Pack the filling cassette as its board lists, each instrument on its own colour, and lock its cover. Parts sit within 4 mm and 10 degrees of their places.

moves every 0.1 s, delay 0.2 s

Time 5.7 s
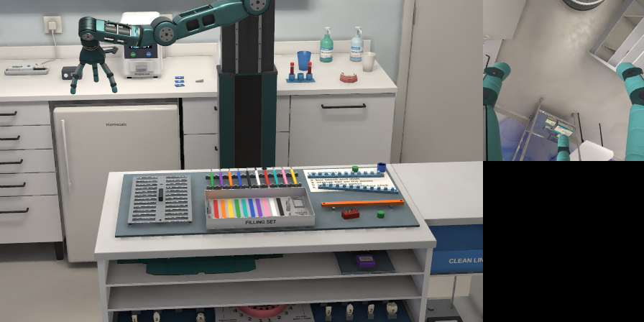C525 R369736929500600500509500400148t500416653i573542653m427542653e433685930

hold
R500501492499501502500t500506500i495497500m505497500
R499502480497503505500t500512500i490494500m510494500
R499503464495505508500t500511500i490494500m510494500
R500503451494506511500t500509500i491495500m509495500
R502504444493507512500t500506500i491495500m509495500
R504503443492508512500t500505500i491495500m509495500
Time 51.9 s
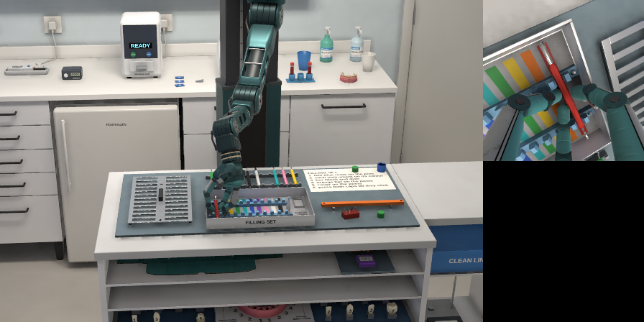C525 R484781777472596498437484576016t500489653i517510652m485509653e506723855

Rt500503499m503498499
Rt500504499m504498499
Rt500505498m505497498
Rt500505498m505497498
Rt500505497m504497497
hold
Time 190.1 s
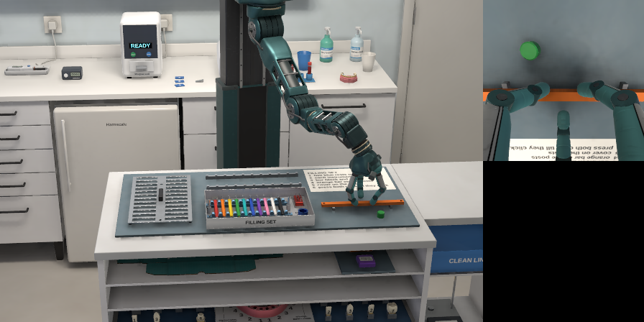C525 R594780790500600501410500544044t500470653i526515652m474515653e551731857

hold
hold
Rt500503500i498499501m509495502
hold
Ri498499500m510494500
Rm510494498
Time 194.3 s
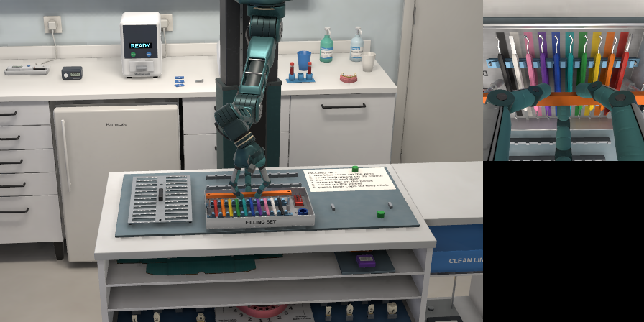C525 R506770780500600500410500544030t500472652i524514652m488507653e506728851

R500513500
R500513501
R500510500
R500507500
R500505500
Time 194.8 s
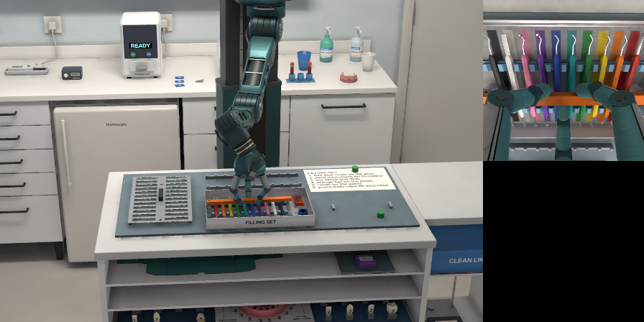C525 R506775781500600502410499544030t500472652i524514652m488507653e506728850

hold
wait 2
Rt500500501i499500500m501500499
Rt500500501m501500500
Rt500499500i501500500m499500500
R500499500t500498499i502501500m500500499
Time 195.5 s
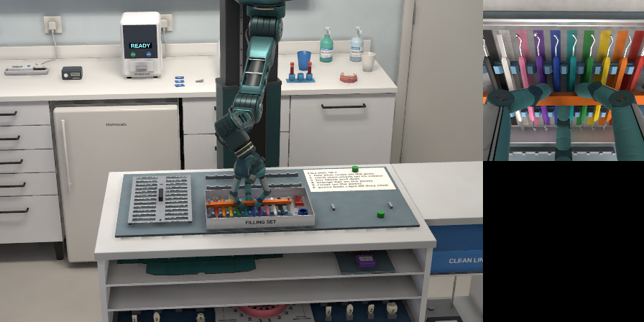C525 R506777781500600502410499544030t500472652i524514652m488507654e506728850

R500498500t500497499i503502500m499500499
R500495500t500497500i503502500m499501499
R500491500t500497500i503502500m498501500
R498486501i501501500m496502500
R488484504499498500500t500500501i499500500m493504500
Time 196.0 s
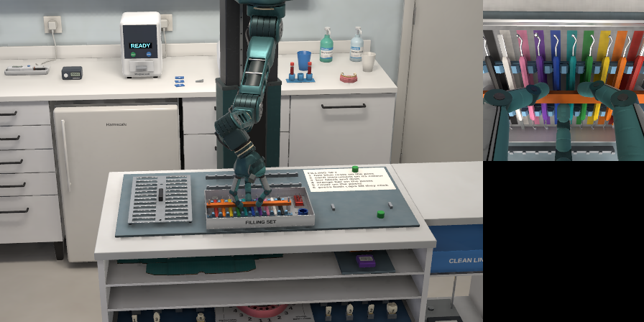C525 R506776780500600502410499544036t500469651i527516653m485508653e506728850

R476483507498496501500t500501501i498499500m489506499
R463488511497494501500t500503501
R454492513496493502500m495503499
R449497515495492502500m498501500
R449498515495492503500
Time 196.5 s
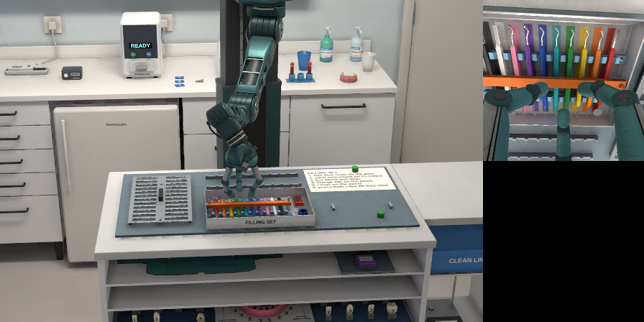C525 R498769783498600499408499539044t500468653i527515653m476514653e501728851

R449499515496492503500
R450498514496492503500
R449498514496492503500
R449499514496492503500
R449498515496492504500
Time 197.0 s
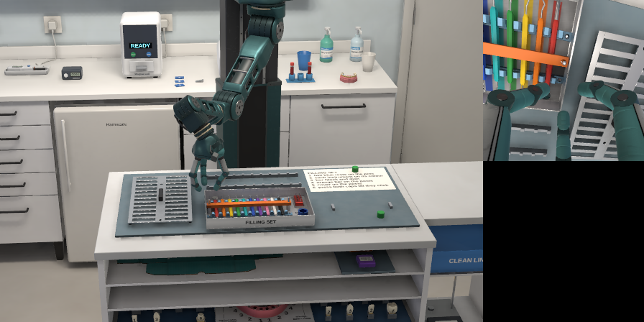C525 R471767791495599490403497526044t500470653i526515653m474515653e488727857

R450498514496492504500
R452498513496492504500
R456499512496493503500
R468499510497495502500
R479499507499497502500
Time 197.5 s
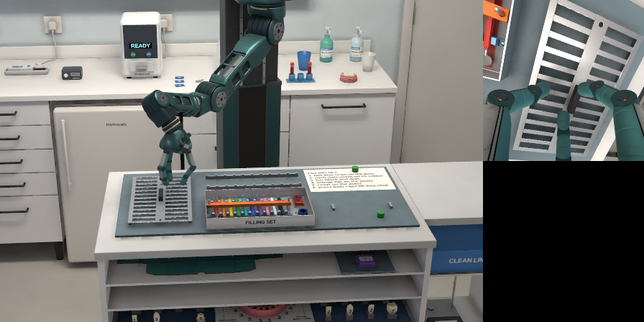C525 R446767798491598482401493512044t500470653i526515653m474515653e475721861

R490499503500498502500
hold
hold
hold
hold
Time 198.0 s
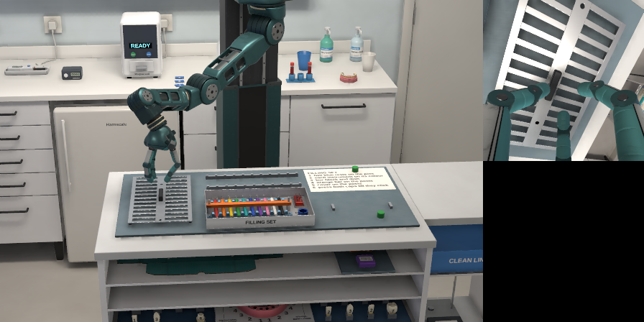C525 R435766801489597479401490507044t500470653i526515653m474515653e469716863

R501506500t500503500i497498500m503498500
R501512501t500505500i495497500m505497500
R501519501t500501500i499499500m501499500
R501522501499500500500t500509497i489494496m511494496
R501522501t500502500i498499500m501499500
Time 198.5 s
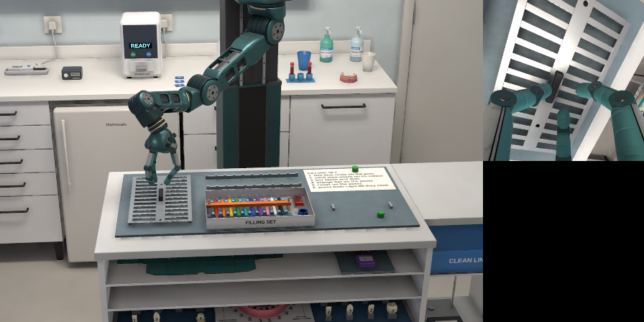C525 R436769802489597479401490507037t500474653i523513653m477513653e470716863

R500520501t500507498i492495497m508495497
R500515500t500497501i503502501m497502501
R500510500i503502501m497502501
R500505500m495503502
Rm498501501
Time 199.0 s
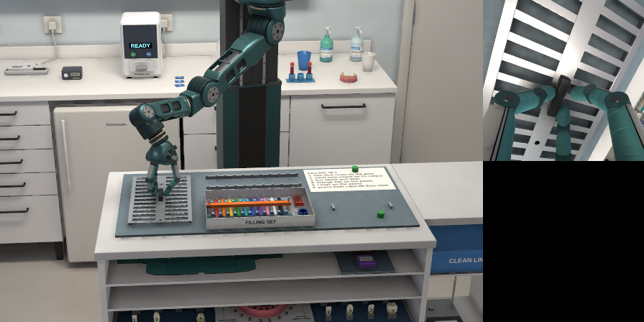C525 R436779802489597478401490507027t500477652i518511651m482511651e470718864

Rm498501501
hold
Rt500501500i498499500m500500501
R500500500t500504500i496498500m502499501
Rm503499501
Rt500504500i496498500m503498500
Rt500499500i496498500m504498500
Ri496498500m504498500
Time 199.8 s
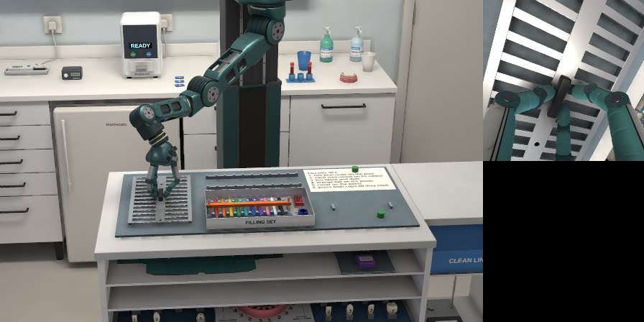C525 R436780802489597478401490507026t500478652i519511652m482511652e470718863

Ri496498500
Ri496498500m504498500
Ri496498500m504498500
Ri496498500m504497500
Ri496498500m505497500
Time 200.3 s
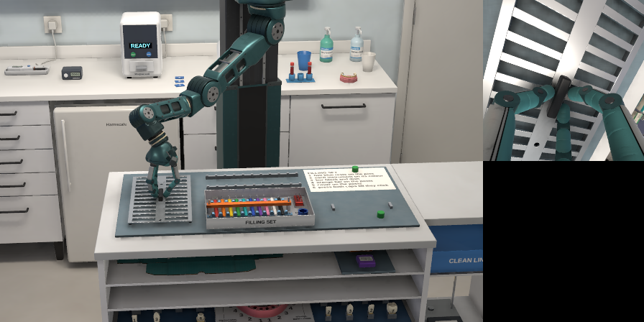C525 R436780802489597478401490507020t500477652i513508652m486508653e470718863

Ri496498500m505497499
Ri496497500m506497499
Ri495497500m506497499
R500499500i498499500m506497499
R501498500t500506498i493496496m508496496
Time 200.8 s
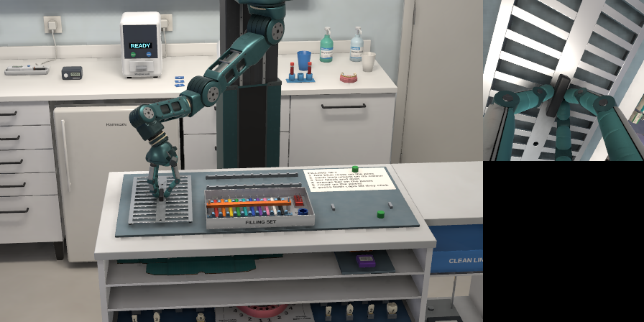C525 R436780802489597478401490507013t500476652i508505653m490506653e470718863

R501498500t500518492i479488484m522487484
R501498500t500529484i468481469m533481469
R500498500t500532480i465480464m536479463
Rt500531481m535480464
Ri466480466m535480465
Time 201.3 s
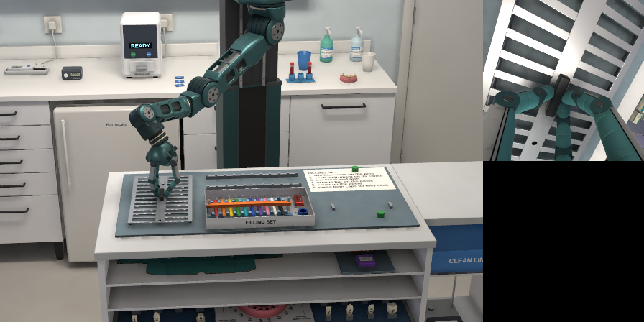C525 R436779802489597478401490507007t500478652i505503651m494504652e470718864

R500498500t500530482
R500495500
R500490501
R500481501500501500500
R500474501500503500500
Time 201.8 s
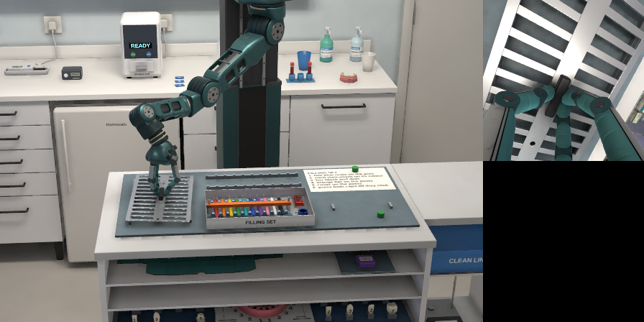C525 R436778802489597478401490507006t500479651i504503651m494503652e470718863

R500473500500506500500
R501478500500508499500
R501485500500508499500
R500491500500505500500
R500495501
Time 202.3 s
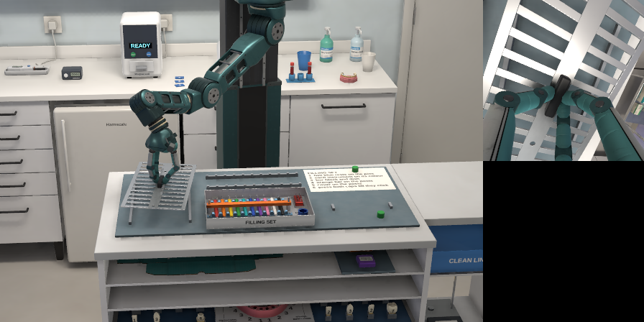C525 R436767802488597479402491515006t500479651i504503651m494503652e470719864

hold
hold
R500499500
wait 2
R505497499500503500500
R511494498500506499500
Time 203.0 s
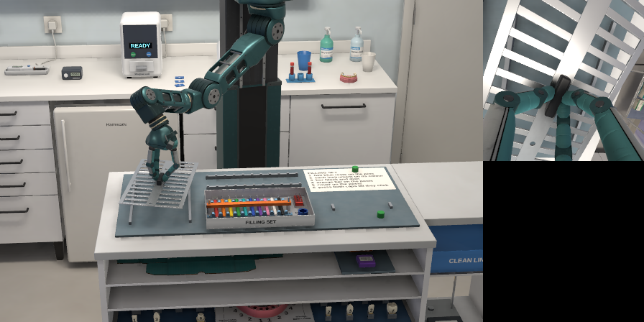C525 R436766802487597480402491518006t500479651i504503651m494503652e471720864

R521490496500510498500
R529486494501514498500
R535483492501517498500
R537482492501519498500
R537482492500519498500
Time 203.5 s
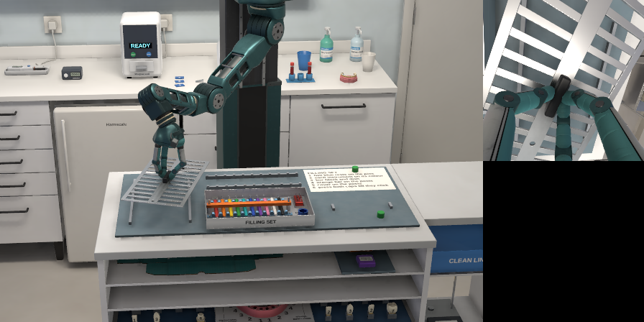C525 R443763800486597482405492531006t500479651i504503651m494503652e475725864

R537483492500519499500
R536482492501519499500
R537483493501519499500
R537482492500519499500
R537483492500519499500
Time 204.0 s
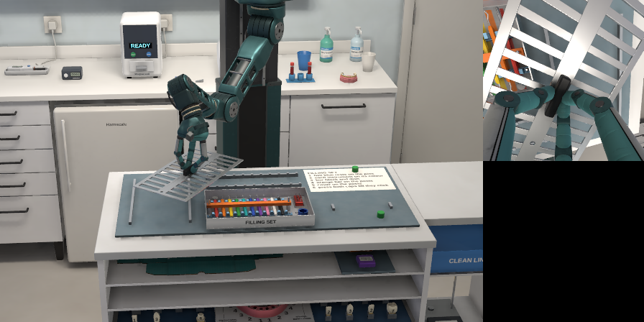C525 R461754796483598488420494560006t500479651i504502651m494503652e487731861

R537482492500518500500
R536482492500518500500
R537482492500519500500
R537482492500519500500
R537482492500519501500
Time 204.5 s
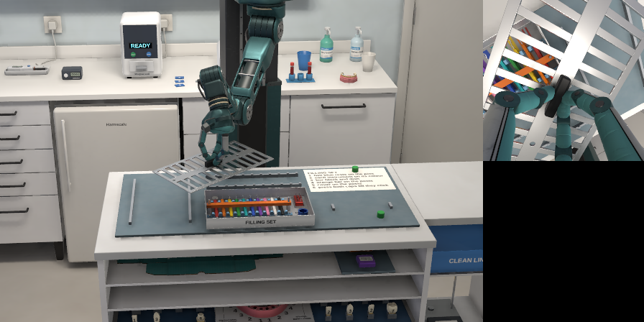C525 R480746791481598495444494583006t500479651i504502651m494503652e499732855

R536482492499519502500
R537482492499519502500
R537482492499518502500
R535483493500517501500
R532484493499516502500
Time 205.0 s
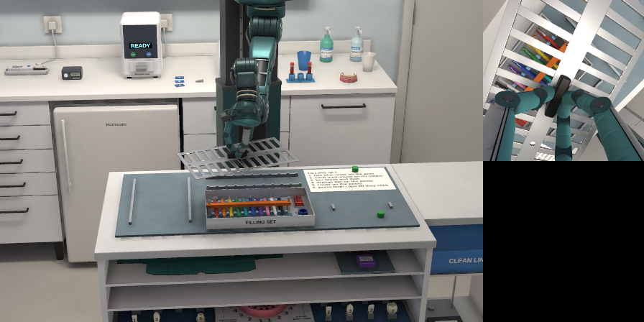C525 R499737787479598501476494597006t500479651i504502651m494503652e513727848

R524488495499512502500
R516492497499508501500
R507495499500504500500
hold
hold
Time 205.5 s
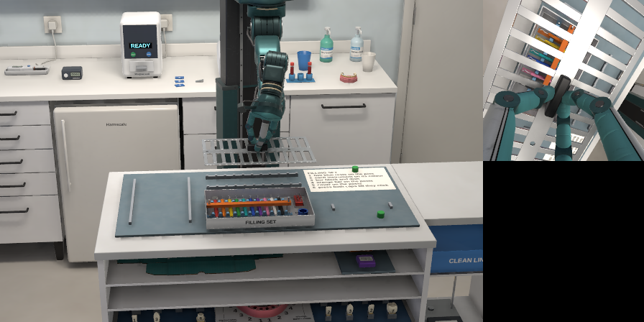C525 R513731783477597506500494600006t500479651i504502651m494503652e525721844

hold
hold
R500503501e500503500
R500509501e500509500
R500516500e500516500
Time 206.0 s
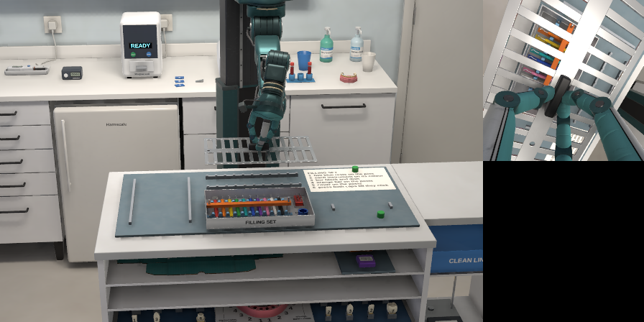C525 R513730783478597506501494600005t500479651i504502651m494503651e525720844

R500521500e500521500
R500526500e500525501
R500526501e500525501
R500522501e500523500
R500519500e500521499
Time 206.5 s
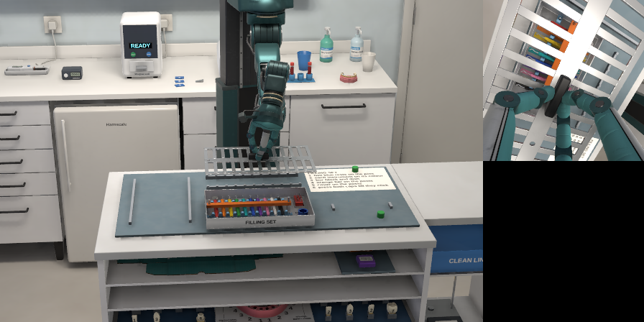C525 R513740783478597506501494600005t500479651i504502651m494503651e525729844

R500521500e500522499
R500522500e500522500
R501521501e501521500
R501519501e501520500
R500518501e500520499
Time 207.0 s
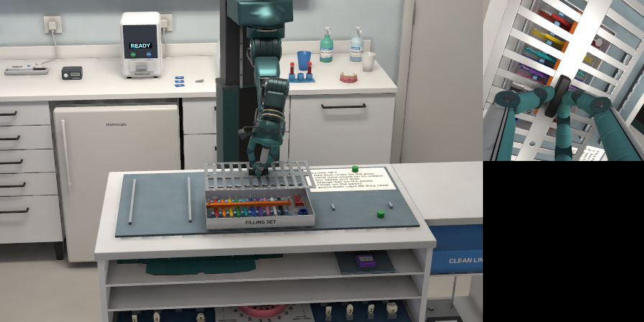C525 R513752783478597506501494600005t500479651i504502651m494503651e525741844

R500519500e500520499
R500520500e500521499
R500520500e500521499
R500515501e500518498
R500508500e500511498
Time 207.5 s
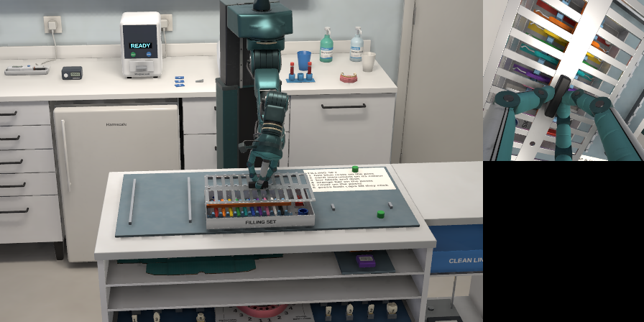C525 R513762783478597506501494600005t500479651i504502651m494503651e525752844

hold
hold
hold
hold
R500504501
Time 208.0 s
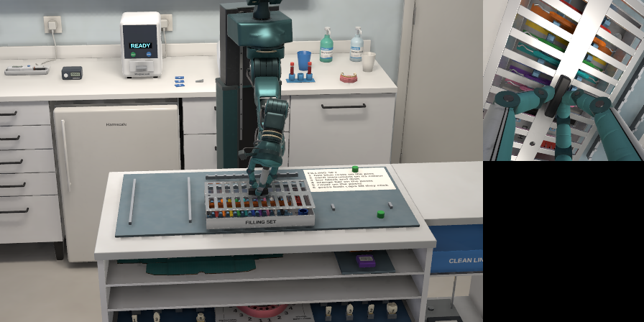C525 R513767783478597506501494600005t500479651i504502651m494503651e525757843

R500508501
R500511501
R500511501
R500509500
R500505500
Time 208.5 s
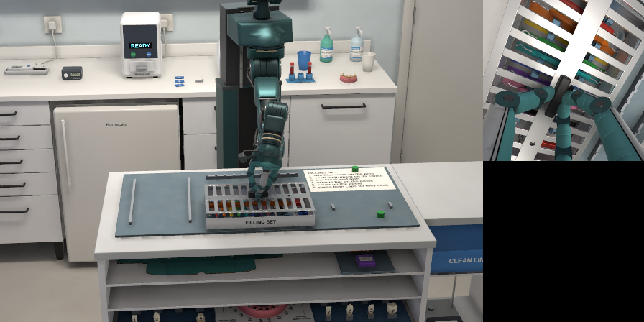C525 R513770783478597506501494600006t500479651i504502651m494503652e525759845

R500502500
hold
hold
hold
R500500501t500516492i480489485m520488485
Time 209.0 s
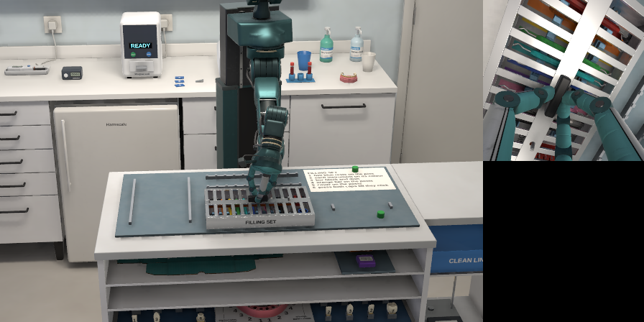C525 R513773783478597506501494600005t500479651i504502651m494503651e525761846

Rt500500501i499500500m501500500
Rt500499500i501500500m499500500
Rt500499500i501501500m499501500
Rt500499499i501501499m499500499
R500500500t500499499i502501499m499501499
Rt500492500i511507500m490506500
Rt500490500i516509500m487507500
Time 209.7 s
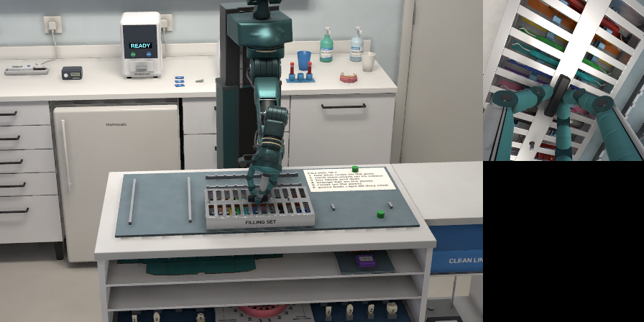C525 R513773784478597506501494600012t500475652i507504652m492505652e525761846

Rt500494500i513507501
Rt500500501
R500499500t500504501
R500497500t500504501m498501501
R501493500500499500500t500504500
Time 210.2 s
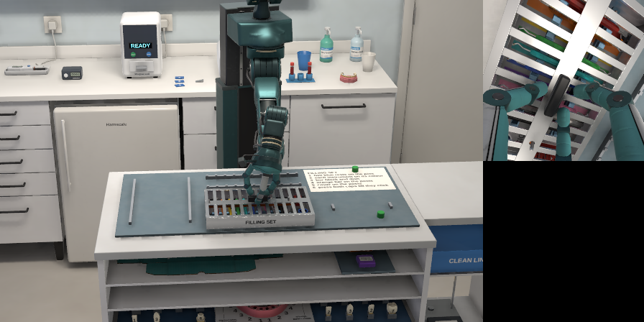C525 R513773784478597506501494600037t500468652i521512652m480512652e525761846

R502488500t500504499
R510486499500496499500t500504500
R525486498501492498500
R540489497502487496500t500501500
R550494496503483495500
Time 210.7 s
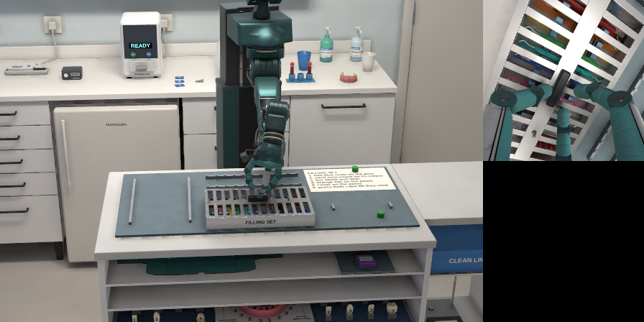C525 R516768783478597505497494600034t500474653i522513652m478513653e526758844

R554498496503481495500
R556500496502481495500
R556500496502482495500
R556500496502482495500
R557500496501483495500
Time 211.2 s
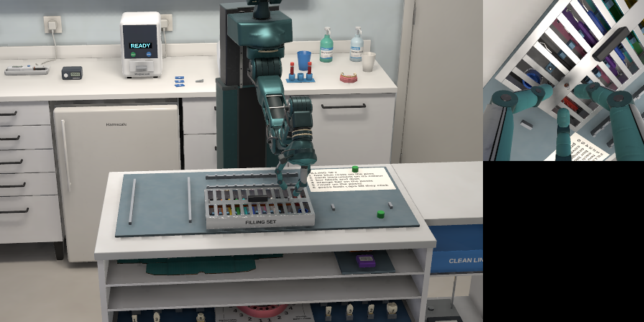C525 R542766781484599504467491594034t500474652i522513652m478513653e536753842

R557500496500486495500
R557499496499488495500
R557500496499490495500
R557500496499492495500
R556500496499493495500
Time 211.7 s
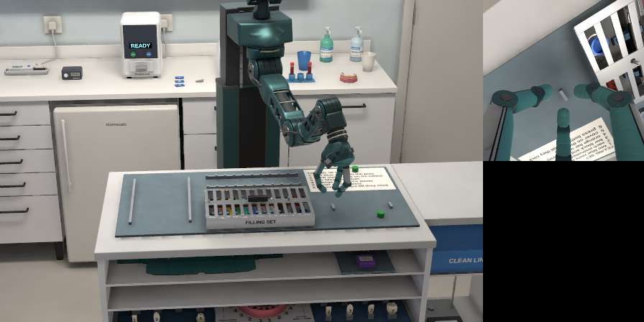C525 R572766778491600502443494582034t500474652i522513652m478513653e548746842

R555500496499492495500
R553501496499493496500
R545502497499494496500
R530504498
R515505498499498498500
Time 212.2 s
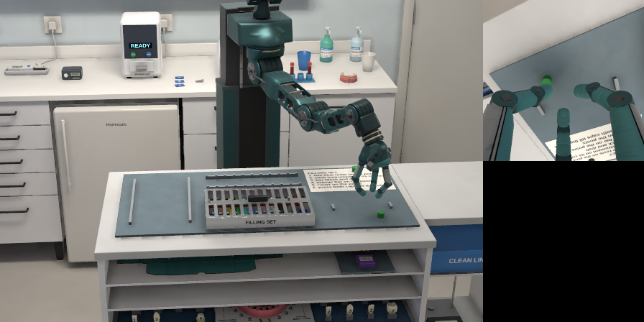C525 R600766776498600501432498574034t500474652i522513652m478513653e560732844

R505503498
hold
hold
R500500500
R500503500t500499500i501501501m499500500
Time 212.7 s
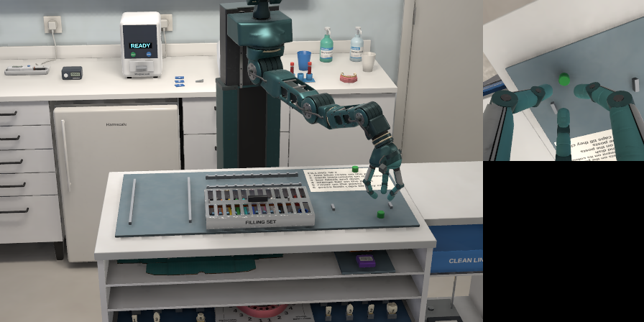C525 R606767775501600500430501572034t500474652i522513652m478513653e563726844

R500508500
R499517499500501501500
R499525499
R499528499
R500525499
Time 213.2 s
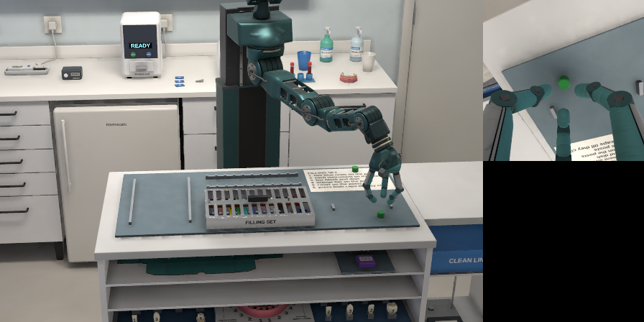C525 R606772775500600500431500572036t500473652i523513653m477513653e563728844

R500519500
R500512500
R500507500
hold
hold
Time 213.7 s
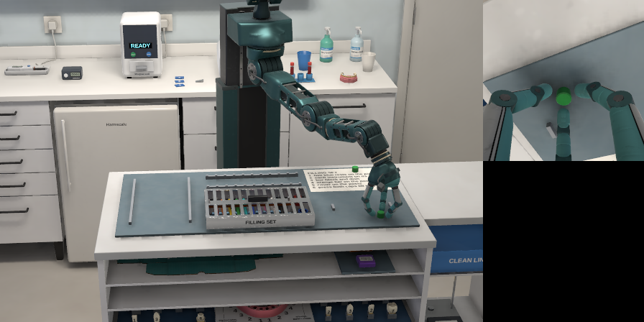C525 R606782775500600500431500572036t500473652i523513653m477513653e563733845

hold
Rt500503500i497498500m503498500
Rt500505500i495497500m505497500
Rt500505500i495497500
Rt500505500i495497500m505497500
Rt500505500i495497500m505497500
Rt500505500i495497499m505497499
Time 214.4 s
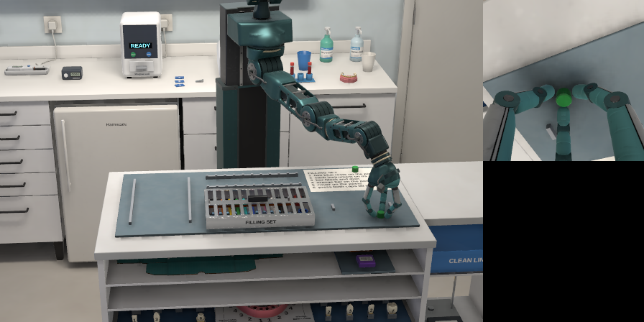C525 R606783775500600500431500572029t500477652i520511653m480511653e563733845

Rt500505500i494497499m505497499
Rt500501500i497498499m503498499
Rt500512494i483490490m517490490
Rt500524485i470482477m530482477
Rt500531479i462478466m538478466
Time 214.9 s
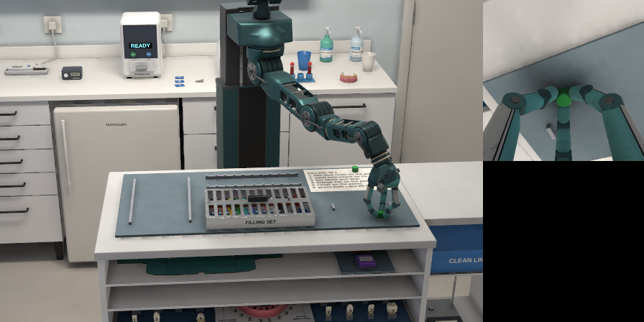C525 R606783775500600500431500572018t500483653i515509653m485509653e563733845

Rt500529480m537479467
R500499500t500528481
R500492500i463479468
R500483500
R499471500
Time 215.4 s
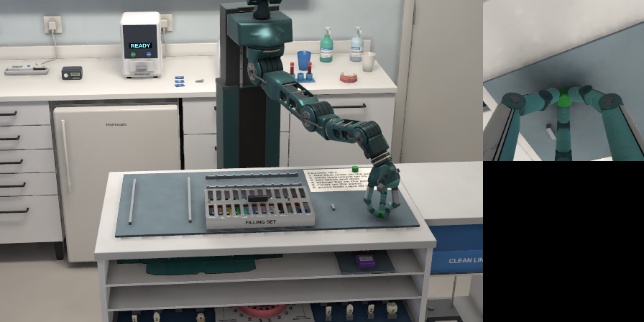C525 R606782775500600500431500572014t500485651i514508652m486508652e563733845

R495465500
R481466500
R466477501
R452488501
R445495500
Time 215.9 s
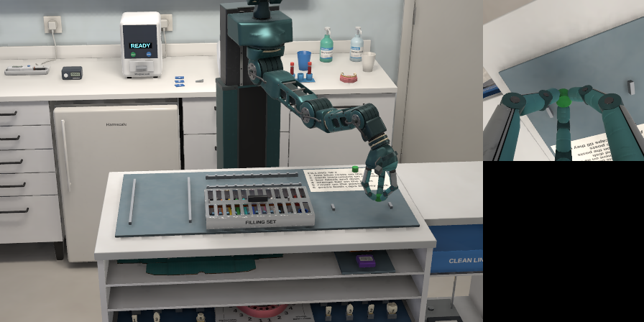C525 R601768775500600499431500572014t500485651i514508652m486508652e562730844

R441499500
R441501501501500500500
R442501501
R442501501
R442500501
